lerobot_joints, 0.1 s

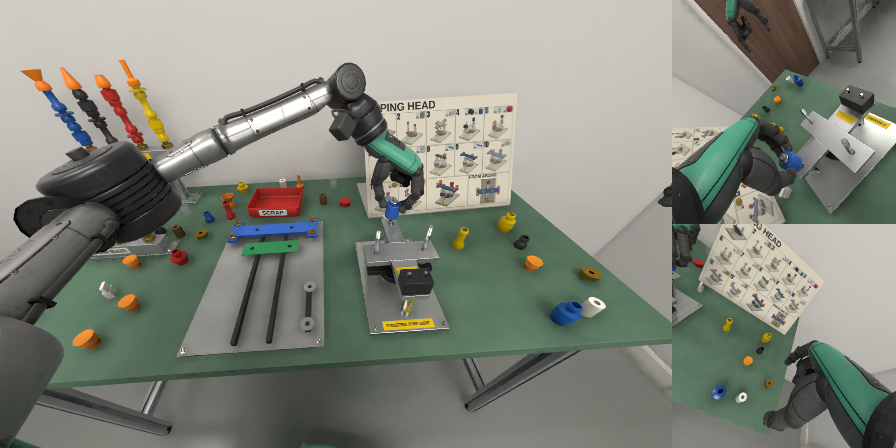R joints 86 92 -50 115 93 -78 14, 459 -379 216, -1 0 -100, 98 18 -1, 53, tips 15 0 124, 15 93 125, 6 44 74, -10 40 66, -22 39 60. L joints 99 26 -77 78 110 -74 -40, 542 -10 140, -1 1 -100, 1 100 1, 21, tips 15 -28 124, 24 -65 125, 6 -64 125, -10 -43 56, -22 -42 51. Torso joints 203. Base. Head 12 31. Camera 165 18 404, 74 18 -65, 20 -98 -4
{"right_j1.pos": 85.9, "right_j2.pos": 92.1, "right_j3.pos": -50.1, "right_j4.pos": 115.0, "right_j5.pos": 92.5, "right_j6.pos": -77.5, "right_j7.pos": 14.5, "right_grip.pos": 56, "right_thumb_x.pos": 15.0, "right_thumb_y.pos": 0.3, "right_thumb_z.pos": 124.2, "right_index_x.pos": 14.7, "right_index_y.pos": 93.3, "right_index_z.pos": 125.4, "right_middle_x.pos": 6.0, "right_middle_y.pos": 43.9, "right_middle_z.pos": 73.8, "right_ring_x.pos": -10.1, "right_ring_y.pos": 40.0, "right_ring_z.pos": 66.1, "right_little_x.pos": -21.5, "right_little_y.pos": 38.7, "right_little_z.pos": 59.5, "left_j1.pos": 99.5, "left_j2.pos": 26.0, "left_j3.pos": -76.8, "left_j4.pos": 77.6, "left_j5.pos": 110.0, "left_j6.pos": -74.2, "left_j7.pos": -40.1, "left_grip.pos": 22, "left_thumb_x.pos": 14.8, "left_thumb_y.pos": -28.1, "left_thumb_z.pos": 123.8, "left_index_x.pos": 24.2, "left_index_y.pos": -64.7, "left_index_z.pos": 124.8, "left_middle_x.pos": 5.8, "left_middle_y.pos": -63.7, "left_middle_z.pos": 125.3, "left_ring_x.pos": -10.4, "left_ring_y.pos": -43.3, "left_ring_z.pos": 56.1, "left_little_x.pos": -22.1, "left_little_y.pos": -42.2, "left_little_z.pos": 50.9, "t1.pos": 202.6, "forward.pos": 0.0, "left.pos": 0.0, "turn_left.pos": 0.0, "pan.pos": 11.9, "tilt.pos": 30.9}

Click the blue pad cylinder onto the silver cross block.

{"right_j1.pos": 85.9, "right_j2.pos": 92.1, "right_j3.pos": -50.1, "right_j4.pos": 115.0, "right_j5.pos": 92.5, "right_j6.pos": -77.5, "right_j7.pos": 14.5, "right_grip.pos": 55, "right_thumb_x.pos": 14.9, "right_thumb_y.pos": 0.3, "right_thumb_z.pos": 124.2, "right_index_x.pos": 14.5, "right_index_y.pos": 93.1, "right_index_z.pos": 125.4, "right_middle_x.pos": 6.0, "right_middle_y.pos": 43.9, "right_middle_z.pos": 73.9, "right_ring_x.pos": -10.2, "right_ring_y.pos": 40.0, "right_ring_z.pos": 65.9, "right_little_x.pos": -21.4, "right_little_y.pos": 39.2, "right_little_z.pos": 59.4, "left_j1.pos": 98.9, "left_j2.pos": 26.2, "left_j3.pos": -76.9, "left_j4.pos": 78.0, "left_j5.pos": 109.7, "left_j6.pos": -73.8, "left_j7.pos": -40.2, "left_grip.pos": 6, "left_thumb_x.pos": 15.6, "left_thumb_y.pos": -38.3, "left_thumb_z.pos": 121.1, "left_index_x.pos": 22.9, "left_index_y.pos": -60.7, "left_index_z.pos": 123.9, "left_middle_x.pos": 5.6, "left_middle_y.pos": -57.2, "left_middle_z.pos": 122.7, "left_ring_x.pos": -10.8, "left_ring_y.pos": -42.7, "left_ring_z.pos": 55.7, "left_little_x.pos": -21.6, "left_little_y.pos": -41.7, "left_little_z.pos": 50.9, "t1.pos": 202.6, "forward.pos": 0.0, "left.pos": 0.0, "turn_left.pos": 0.0, "pan.pos": 11.9, "tilt.pos": 30.9}
